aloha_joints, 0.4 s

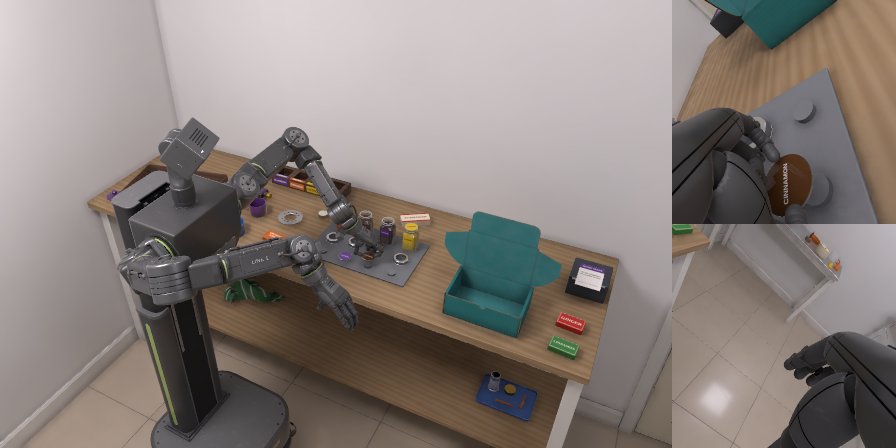R joints 124 26 -112 96 85 -67 71, 576 -65 311, 0 0 -100, 100 0 0, 81, tips 13 -10 103, 18 89 104, 3 90 105, -11 90 102, -24 88 86. L joints 50 98 -82 121 35 -42 77, 392 460 44, 0 0 -100, -92 -38 0, 25, tips 13 -14 90, 14 -66 91, 5 -37 56, -8 -34 50, -17 -34 45. Torso joints 752. Base. Camera 1113 -963 1348, -41 69 -59, 87 50 -2
[0.871, 1.715, -1.437, 2.107, 0.603, -0.733, 1.337, 0.31, 0.013, -0.014, 0.090, 0.014, -0.066, 0.091, 0.005, -0.037, 0.056, -0.008, -0.034, 0.050, -0.017, -0.034, 0.045, 2.166, 0.458, -1.958, 1.668, 1.479, -1.169, 1.237, 1.00, 0.013, -0.010, 0.103, 0.018, 0.089, 0.104, 0.003, 0.090, 0.105, -0.011, 0.090, 0.102, -0.024, 0.088, 0.086, 0.752, 0.000, 0.000, 0.000]

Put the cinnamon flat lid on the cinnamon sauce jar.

[0.906, 2.003, -1.359, 2.094, 0.994, -0.635, 1.019, 0.13, 0.013, -0.017, 0.089, 0.014, -0.061, 0.090, 0.005, -0.037, 0.055, -0.008, -0.034, 0.049, -0.017, -0.034, 0.045, 2.165, 0.457, -1.958, 1.667, 1.478, -1.168, 1.237, 1.00, 0.013, -0.010, 0.103, 0.018, 0.089, 0.104, 0.003, 0.090, 0.105, -0.011, 0.090, 0.102, -0.024, 0.088, 0.086, 0.752, 0.000, 0.000, 0.000]
